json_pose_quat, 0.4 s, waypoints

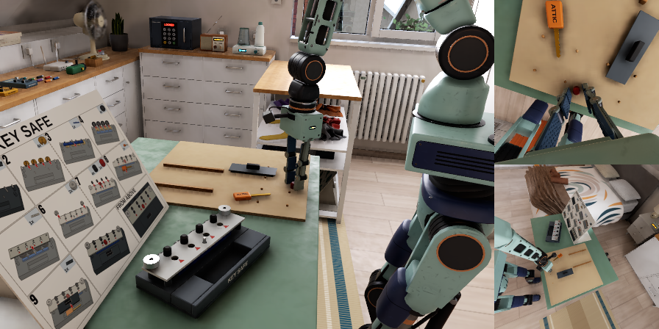R 348 69 34, 1 -1 -100, 76 -64 1, 29. Base. Camera 120 995 476, 33 -86 -40, -92 -38 5
{"arm": {"position": [0.348, 0.069, 0.034], "rotation": [0.004, 0.907, 0.422, 0.001], "gripper": 0.029}, "base": [0.000, 0.000, 0.000]}

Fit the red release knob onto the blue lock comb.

{"arm": {"rotation": [0.005, 0.906, 0.423, 0.003], "gripper": 0.009}}
